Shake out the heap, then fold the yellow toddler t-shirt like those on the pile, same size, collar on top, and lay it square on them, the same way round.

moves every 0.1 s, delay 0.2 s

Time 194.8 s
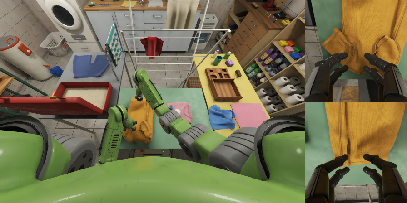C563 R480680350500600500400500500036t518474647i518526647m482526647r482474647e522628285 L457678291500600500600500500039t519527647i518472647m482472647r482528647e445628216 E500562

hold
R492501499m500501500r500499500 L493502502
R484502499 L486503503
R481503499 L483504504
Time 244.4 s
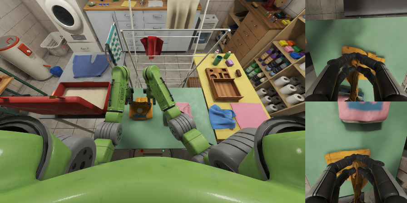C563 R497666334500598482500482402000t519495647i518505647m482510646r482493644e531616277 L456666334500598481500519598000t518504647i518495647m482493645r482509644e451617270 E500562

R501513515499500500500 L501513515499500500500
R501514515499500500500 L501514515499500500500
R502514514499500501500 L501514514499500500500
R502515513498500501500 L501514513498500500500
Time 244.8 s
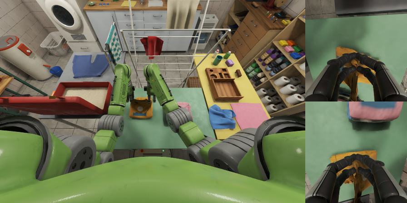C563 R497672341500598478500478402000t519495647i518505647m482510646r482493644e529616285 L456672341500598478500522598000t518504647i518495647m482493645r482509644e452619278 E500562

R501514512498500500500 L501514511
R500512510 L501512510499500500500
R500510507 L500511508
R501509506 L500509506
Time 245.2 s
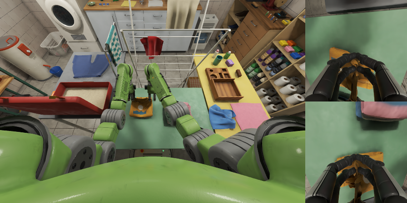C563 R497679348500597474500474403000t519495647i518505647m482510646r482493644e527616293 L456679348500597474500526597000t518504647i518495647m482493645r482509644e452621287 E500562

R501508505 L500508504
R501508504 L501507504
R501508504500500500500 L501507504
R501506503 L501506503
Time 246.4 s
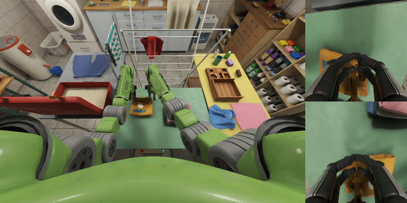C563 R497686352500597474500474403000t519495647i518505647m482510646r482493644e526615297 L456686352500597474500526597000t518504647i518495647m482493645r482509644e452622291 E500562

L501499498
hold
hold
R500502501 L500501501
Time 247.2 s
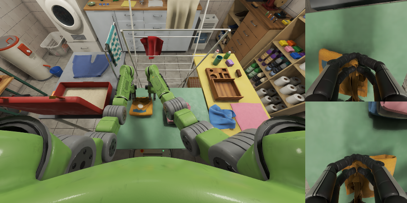C563 R498687353500597474500474403000t519495647i518505647m482510646r482493644e526615298 L456687353500597474500526597000t518504647i518495647m482493645r482509644e452622292 E500562

R501504502 L500504502
L501502501
R501500499
hold
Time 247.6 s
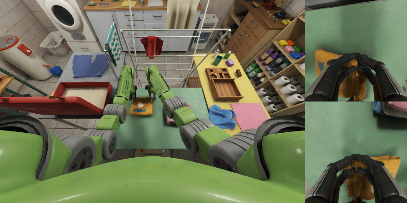C563 R498689354500597474500474403000t519495647i518505647m482510646r482493644e526615299 L456689354500597474500526597000t518504647i518495647m482493645r482509644e452622293 E500562

L500499499
Rt500526484 Lt500475484r500470482
R500499500t500519488i500471481m500473485r500524487 L500499500t500481489i500528482m500525486r500476488
R500499501t500506496i500489493m500487495r500510497 L500499501t500494496i500511494m500510496r500489497
R501499502t500494499i500506499m500501500r500496502 L500499501t500507500i500495499m500496501r500502502
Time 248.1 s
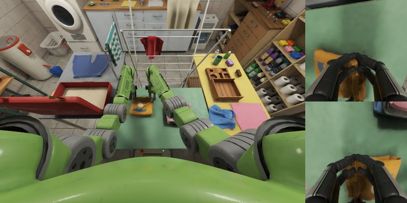C563 R498689354500597474500474403000t519495647i518505647m482510646r482493644e526615300 L457690355500597474500526597000t518504647i518495647m482493645r482509644e452622294 E500562

Rt500496500i500505500m500499501r500498502 L500499501t500504500i500496500m500498501r500501502
R501499501t500492500i500509500m500505500r500492501 L501499502t500508500i500491500m500493501r500507502
R500499501t500496501i500505501m500502500r500496501 L501498502t500503500i500496501m500496501r500503501
R500499502t500494500i500507500m500507499r500493500 L500498502t500507500i500493500m500493500r500506500
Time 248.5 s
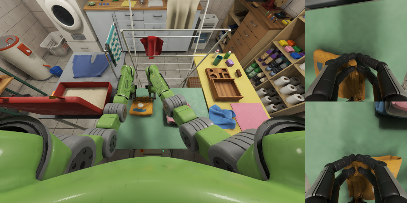C563 R498689355500597474500474403001t519491646i518508646m482511647r482490646e526614300 L456690355500597474500526597001t518509647i518492646m482490646r482510646e452621294 E500562

R501499502t500498500i500503500m500503500r500498500 L500499502t500502500i500498500m500498500r500502500
R501498503502500500500t500494500i500506500m500506500r500495500 L500499503501500500500t500506500i500493500m500494500r500506500
R501498503503500500500t500498500i500503500m500502500r500498500 L501498503502500500500t500502500i500497500m500498500r500502500
R501498503503500500500t500494500i500507500m500506500r500494500 L501498504503500500500t500507500i500493500m500494500r500507500
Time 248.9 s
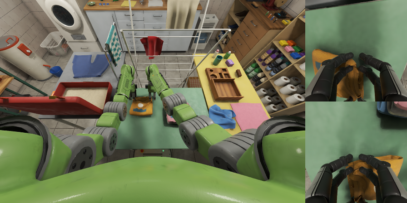C563 R498689357500597474500474403015t519484647i518515647m482516646r482484647e525613302 L456690357500597474500526597014t518515647i518485647m482484647r482515647e452621296 E500562

R501498504503500500500t500498500i500503500m500502500r500498500 L501498504504500500500t500502500i500498500m500498500r500502500
R501498504503500500500t500494500i500507500m500506500r500494500 L500497504504500500500t500507500i500493500m500493500r500507500
R501498504503500500500t500498500i500502500m500502500r500498500 L500498503503500500500t500502500i500498500m500498500r500502500
R500498502503500500500t500493500i500506500m500507500r500493500 L500498503503500500500t500507500i500493500m500493500r500507500
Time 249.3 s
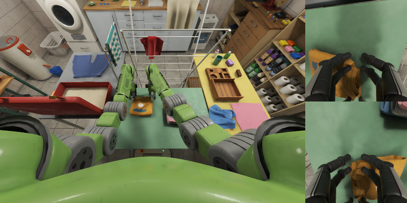C563 R498689359500598478500478402025t519479647i518521647m482521647r482479647e525613302 L457689359500598478500522598025t518521647i518480647m482480647r482520647e452621296 E500562

R500497501503500500500m500505500 L501497501503500500500
R501496499503500500500i500504500 L501496499503500500500
R501495498504500500500 L501495499503500500500t500501500
R501494497504500500500 L501494498504500500500
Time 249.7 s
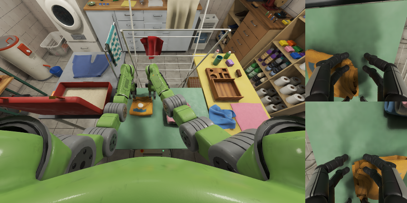C563 R498688361500599483500483401038t519472647i518527647m482527647r482473647e526615299 L457688361500599483500517599038t518528647i518473647m482473647r482527647e452622294 E500562

R501492498503500500500 L502492498504500500500
R501491498503500500500 L502491498503500500500
R501490498503500501500 L502490498503500500500
R501490498503500500500 L502489498503500500500
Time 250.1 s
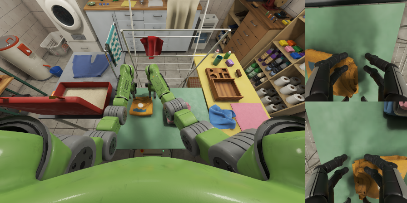C563 R498686361500599488500488401040t519472647i518528647m482528647r482472647e527617297 L457686361500599488500512599040t518528647i518472647m482472647r482528647e452624291 E500562

R501489498503500500500 L502489497503500501500
R500493497502500500500 L501492498
R501497498
hold
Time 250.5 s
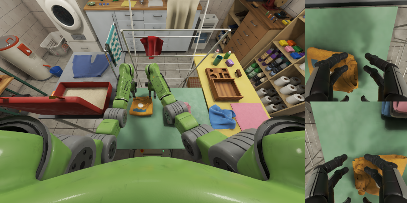C563 R498682360500600492500492400040t519472647i518528647m482528647r482472647e528618293 L458682361500600493500507600040t518528647i518472647m482472647r482528647e453624288 E500562

hold
hold
hold
R500502494t500501500 L505502494501500500500
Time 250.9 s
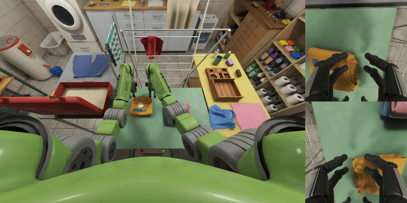C563 R498681360500600493500493400040t519472647i518528647m482528647r482472647e528619293 L458681361500600493500507600040t518528647i518472647m482472647r482528647e453624288 E500562

R499505490501500500500m500499500r500501500 L509504489t500499500i500501500m500501500r500499500
R499506489 L510506488501500500500
R499506490501500500500i500499500 L509506489
R499506493 L506507491
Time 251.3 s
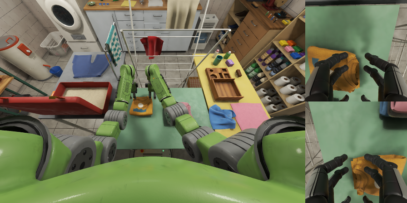C563 R498683358500600494500494400039t519472647i518528647m482528647r482472647e528621290 L460683358500600494500506600039t518528647i518472647m482472647r482528647e454627284 E500562

R499507495501500500500 L505507494501500500500
R499508496 L504508496
R499509496 L502508496
R500508497 L502508497
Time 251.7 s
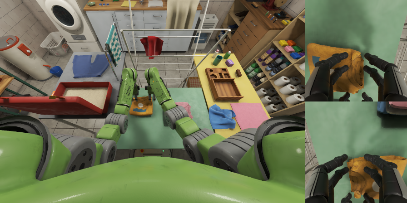C563 R497685356500600495500495400039t519473647i518527647m482527647r482473647e528622288 L462686355500600495500505600038t518527647i518473647m482473647r482527647e454628282 E500562

R500508498 L502509497
R500508498 L501508498
R500507498 L501507499
R501505499 L501506499
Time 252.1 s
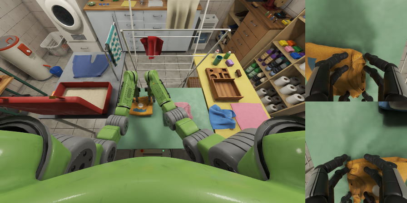C563 R497689355500600495500495400038t519473647i518527647m482527647r482473647e528624287 L463690354500600495500505600038t518527647i518473647m482473647r482527647e454630281 E500562

R501505499 L500506498
R501505499 L500506498
R501505499 L500507499500500500500
L500507499
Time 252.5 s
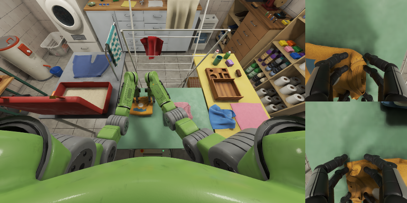C563 R497692355500600495500495400038t519473647i518527647m482527646r482473647e528624288 L463692355500600495500505600038t518527647i518473647m482473646r482527647e454630282 E500562

R501505499
hold
R501505499
Rm500500502
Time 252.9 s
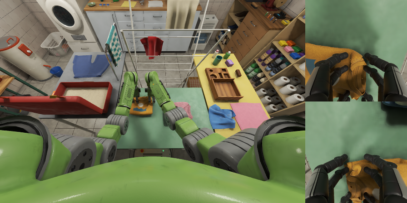C563 R497692356499600495500495400038t519473647i518527647m482527646r482473647e528624289 L463692355500600494500506600038t518527647i518473647m482473646r482527647e454630283 E500562

R501505499498500499500 L500506499497500501500
R501505499496500499500 L500506499494500501500
Rr500499500 Lm500500502
Rt500502500i500498500m500498500r500501500 Lt500498500i500502500m500502501r500498500
R501505496499500499500t500504499i500494499m500493499r500504499 L500505496499500500500t500497499i500504499m500504499r500496499
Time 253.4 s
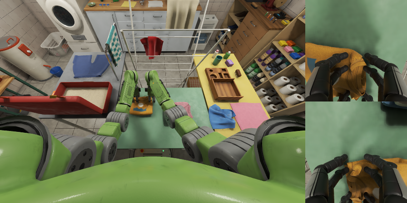C563 R497692356499600492500492400038t519473647i518527647m482528647r482474646e528623291 L463692356500599489500511599038t518527647i518473647m482472646r482526647e454628286 E500562

R501505495t500502500i500498500m500497500r500501501 L500505495t500492498i500511497m500511498r500490498
R501505495499500499500t500503499i500495499m500495499r500504500 L500505496499500501500t500497500i500503500m500504501r500499501
R501505496498500499500t500509497i500488496m500487496r500511497 L500504496499500501500t500496499i500506499m500506500r500495499
R501505496t500503500i500498500m500496500r500502500 L500504496498500501500t500501501i500499501m500497501r500501501
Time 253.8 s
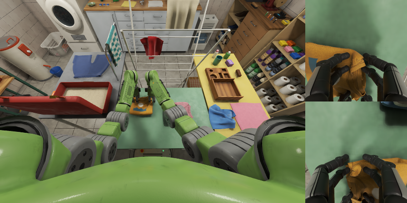C563 R497692355500600491500491400032t519476646i518523646m482525646r482477646e528623291 L463692355501599487500513599026t518521646i518479645m482477645r482520645e454628286 E500562

R501504496498500500500t500504500i500494499m500493499r500505499 Lt500496499i500506499m500506499r500494499
R500503496t500498502i500503502m500505502r500497502 L500504496498499501500t500487496i500517494m500518495r500482494
R500503495498500499500t500501500i500499500m500500501r500500501 L500504495498499500500t500478491i500529486m500530488r500470486
R501503495498500499500t500509497i500488496m500488497r500512497 L500503496498500500500t500479490i500529484m500532485r500470483
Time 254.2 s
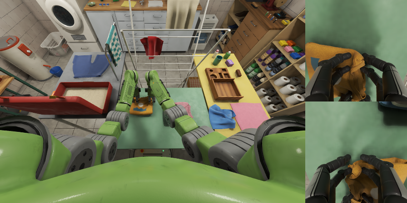C563 R497692354499599488500488401020t519481646i518517645m482519645r482482644e528623291 L463692354500599485500515599021t518519645i518482645m482479644r482517645e454628286 E500562

R501504495498500499500t500504501i500497501m500499502r500501502 L499503496498500501500t500485493i500522489m500527488r500476487
R501503496497500499500m500500502r500500502 L499503497497500501500t500486494i500520490m500524489r500478489
R501503497497500499500t500500501i500500501m500498501r500501501 L500504496496500501500t500485493i500522489m500525488r500477488
R501504496497500500500t500511496i500485494m500485495r500515495 L500504496496500500500t500483492i500523487m500527487r500474486
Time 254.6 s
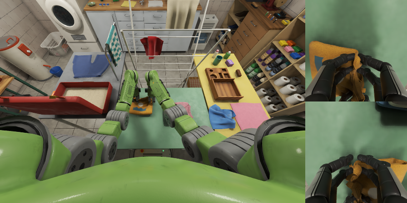C563 R497692353500599486500486401010t519486646i518512645m482517645r482485645e528622291 L463692353500598482500518598000t518510643i518493641m482488642r482507642e454627287 E500562

R501504495496500500500t500505500i500497501m500498502r500502502 L500504495496500500500t500482491i500524486m500527486
R501503495496500499500m500504502r500501502 L500504494497500501500m500528486
R501503495496500499500t500501500i500499500m500495499r500504499 L499503494498501501500i500525486m500528485r500473485
R501504495497500499500t500512495i500483492m500481493r500517493 L499503494
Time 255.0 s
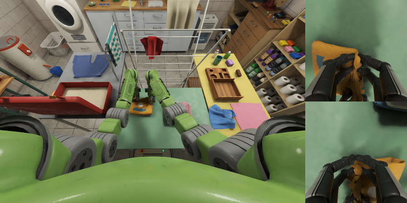C563 R497692352499598481500481402000t519491646i518507645m482514645r482489645e527621293 L463692352501597477500523597000t518509643i518493642m482488643r482507642e454625289 E500562

Rt500504500i500497500m500497501r500502501 Lt500482490
R501503496i500500502m500504501r500496502 Li500526485
Rt500503501i500499502m500504501 L500504496t500481490m500529485
Rt500504500i500496500
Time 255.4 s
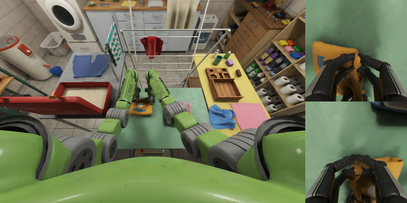C563 R497692351499598478500478402000t519493646i518507646m482514646r482490646e527620294 L463692351500597476500524597000t518509643i518493642m482488643r482507643e455625289 E500562

Rt500505500i500494500
Rt500505499i500494499m500500501r500499501 Lm500529484r500472484
Rt500512494i500482491m500485495r500513495
Rt500522487i500469480m500472487r500526487
Rt500527482i500462472m500465480r500532480
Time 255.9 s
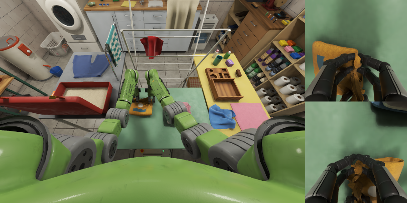C563 R497692351499598478500478402000t519494648i518506648m482516646r482490645e527620294 L463692351500597476500524597000t518509644i518493643m482489644r482507643e455625289 E500562

Ri500463473m500467481
hold
R501502498t499526484 L500502496
R501497496 L500498495500500501500
R501492495501500500500 L500494494502500500500
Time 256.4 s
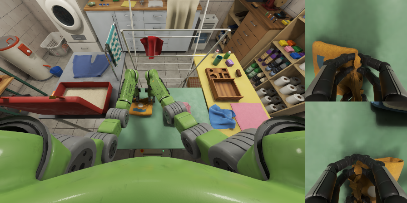C563 R497692351500598478500478402000t519496647i518505647m482513645r482493644e527620294 L463692351500597476500524597000t518509644i518493643m482489644r482507643e455625289 E500562

R501489495502500500500 L500490494502500500500
R500487494503500500500 L500487495502500501500
R500487494 L500487496502500501500
R500488495502500499500 L500488495502500500500
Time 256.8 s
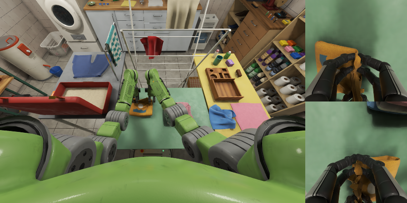C563 R497688349499598481500481402000t518496647i518505647m482512645r482493644e528621290 L463688349500598479500521598000t518509644i518493643m482489644r482507643e454626285 E500562

R501488496 L500488496502500500500
R501488496501500500500 L500488497502500500500
R500488496502500500500 L501488496502500500500
R501488495502499500500 L501488496502500500500
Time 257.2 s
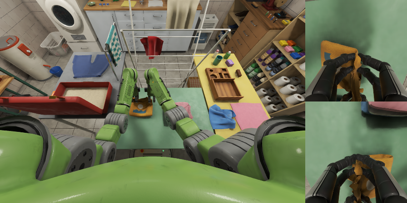C563 R497684348500599483500483401000t518496647i518505647m482512645r482493644e528621288 L463684348500598482500518598000t518509644i518493643m482489644r482507644e454626282 E500562

R501487495502500500500 L501488495502500500500
R500489496 L500489496502500500500
R500494497 L500493497r500471483
Lt500480490
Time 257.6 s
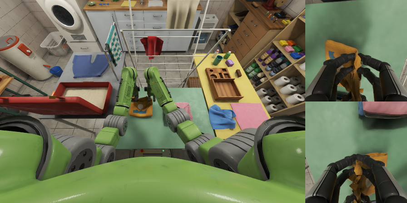C563 R497678346500599486499486401000t518496647i518505647m482512645r482493644e529621285 L463679346500599486500514599000t518509644i518493643m482489644r482507644e454626279 E500562

hold
Li500527484m500530483r500471482
Lt500480489
hold
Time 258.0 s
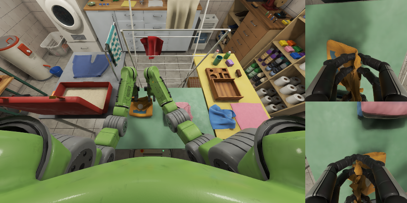C563 R497678346500599486500486401000t518496647i518505647m482512645r482493644e529621285 L463678346500599486500514599000t518509644i518493643m482488644r482507644e454625279 E500562

R501495497501499500500 L500495496501500500500
R501488494502499500500 L500488493502500500500
R500484491502500500500 L501484490503500500500
R500484490 L501483489503500500500
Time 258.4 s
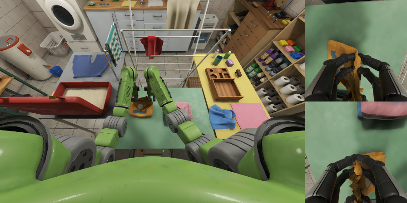C563 R497676345500599487500487401000t518496647i518505647m482512645r482493644e529621284 L463676345500599487500513599000t518509644i518493643m482488644r482507644e454625278 E500562

R500484490501500500500 L500484489503500500500
R500484490502500500500e500498497 L500485491502500500500e499492490
R500484490 L500484491502500500500
R501484490501500500500 L500484491502500501500
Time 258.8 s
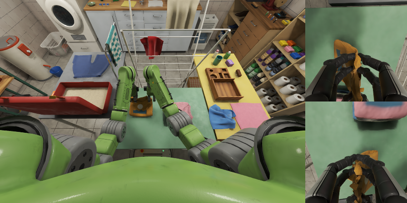C563 R497669342500599490500490401000t518496647i518505647m482512645r482493644e530620281 L463669342500600492500508600000t518509644i518493643m482489644r482507644e453625273 E500562

R501485490501501500500 L501485491503501500500
R500484489501502500500 L501484491503503500500
R500484488501503501500 L500483491502504500500
R500483488501503501500 L500483491502503500500
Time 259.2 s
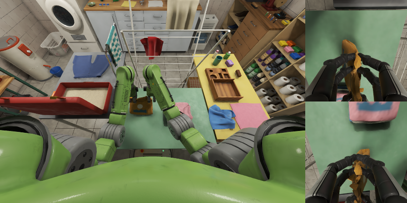C563 R497662337500600492498492400000t518496647i518505647m482512645r482493644e531619276 L463663338500600497502503600000t518509644i518493643m482489644r482507644e453622266 E500562

R500484489501504500500 L500484491503503500500
R500484489501504500500 L500484491503504500500
R499485488501503500500 L500485493502504500500
R499486488500503500500m500469482 L500486495502503500500
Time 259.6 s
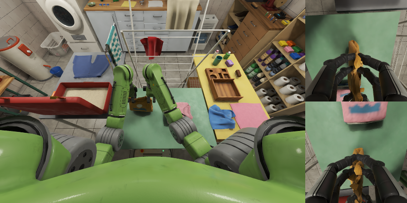C563 R497656333498600494493494400000t518496647i518505647m482512645r482493644e532617273 L463657335500600500506500600000t518509644i518493643m482489644r482507644e452620263 E500562

R499487489500506501500 L500487497503506500500
R499487489500509502500 L499488500503510500500
R498488489500512502500 L499488502502512499500m500530483
R497489489499513502500 L500488503502512499500
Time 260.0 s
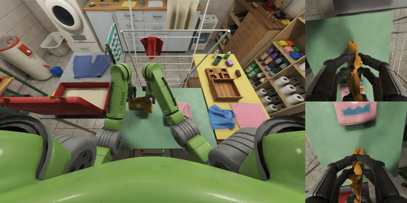C563 R496650328496600496484495401000t518496647i518505647m482512645r482493644e534614268 L463650334501600505516495599000t518509644i518493643m482489644r482507644e452617260 E500562

R496489489499513502500 L500488503502513500500
R495490489500512501500 L500489504502513500500
R496493492500509501500 L500493503502509499500
R498496496 L500496501501504499500
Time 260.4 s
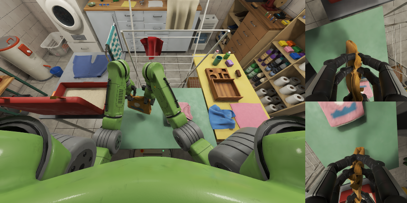C563 R494645324493600497466494406000t518496647i518505647m482512645r482493644e535611265 L462645336503600507535492593000t518509644i518493643m482489644r482507644e452613261 E500562

hold
hold
hold
hold
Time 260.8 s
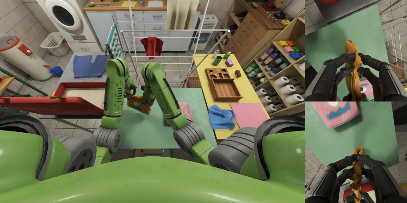C563 R494644323492600497462494408000t518496647i518505647m482512645r482493644e536611264 L462644336504600508538491592000t518509644i518493643m482489644r482507644e452613261 E500562

hold
hold
hold
hold
hold
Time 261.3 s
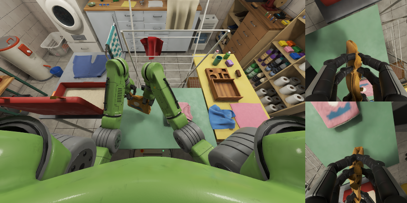C563 R494644323492600496462494408000t518496647i518505647m482512645r482493644e535611264 L462644336504600508538491592000t518509644i518493643m482489644r482507644e452613261 E500562

hold
hold
hold
R498497495500506501500 L500497501501506500500
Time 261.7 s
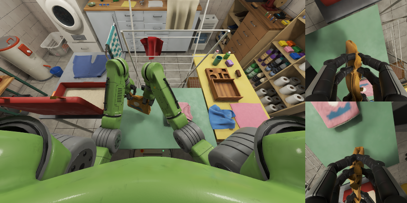C563 R494644323492600496462494408000t518496647i518505647m482512645r482493644e535611264 L462645336504600508538491592000t518509644i518493643m482489644r482507644e452613261 E500562

R496495491500511502500 L500495503502511500500
R495495489500513502500 L501495503502513499500
R494496489499514502500 L501496502502514499500e499503505
R493497490499514503500 L501496502502514499500
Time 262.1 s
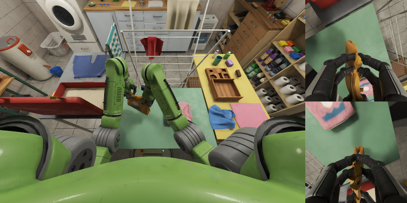C563 R492643321490599498453493412000t518496647i518505647m482512645r482493644e536611263 L462643337505599509547490587000t518509644i518493643m482489644r482507644e452612261 E500562

R493498490499514503500 L501497502501514499500
R493497490500514503500 L502497502501514499500
R492498490500514503500 L503497502501514499500
R491498490499513503500 L503497502502514499500
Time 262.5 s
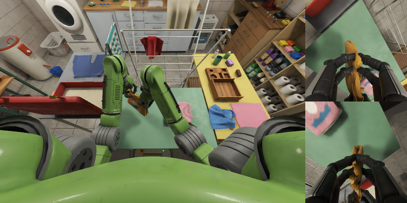C563 R489641317486599499436490424000t518496647i518505647m482512645r482493644e537612260 L463641339509599509565488575000t518509644i518493643m482489644r482507644e451612263 E500562

R491498490499513503500 L503498501502515498500
R491498490499514503500 L504498501501515499500e500502505
R490498490499514503500e500505495 L504498501501514499500
R489499491499514503500e500504495 L504499501501514499500
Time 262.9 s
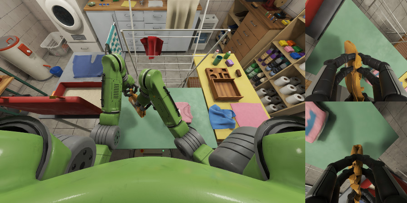C563 R485640313482598502422487439000t518496647i518505647m482511645r482493644e537616258 L464641340513599509579485559000t518509644i518494643m482489644r482507644e451610264 E500562

R490499492500513503500e500503495 L504499501501513499500
R494500494500508502500e500503496 L503499500501508499500
Re500501499
hold
